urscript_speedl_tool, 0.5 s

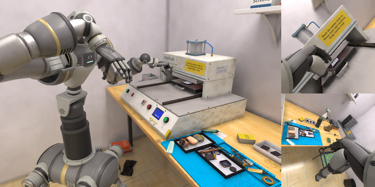R -87 165 626, 0 100 0, 94 0 -35, 81, tips 13 -10 103, 18 89 104, 3 90 105, -11 90 102, -24 88 86. L 193 314 1295, 45 88 14, -87 47 -13, 24, tips 13 -20 105, 20 -57 106, 5 -58 105, -8 -33 56, -18 -32 50. Camera 1333, -1 34 94, 100 2 0

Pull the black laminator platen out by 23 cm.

speedl(in_tool([-0.131, -0.017, -0.006, 0.00, 0.00, 0.00]), a=5) # right
rq_move(0) # right
set_thumb([0.000, 0.000, 0.000]) # right
set_index([0.000, 0.000, 0.000]) # right
set_middle([0.000, 0.000, 0.000]) # right
set_ring([0.000, 0.000, 0.000]) # right
set_little([0.000, 0.000, 0.000]) # right
speedl(in_tool([-0.006, -0.021, 0.158, 0.38, -0.17, -0.42]), a=5) # left
rq_move(185) # left
set_thumb([0.000, 0.003, 0.001]) # left
set_index([0.000, 0.000, 0.000]) # left
set_middle([0.000, 0.000, 0.000]) # left
set_ring([0.000, -0.002, -0.002]) # left
set_little([-0.001, 0.001, 0.000]) # left
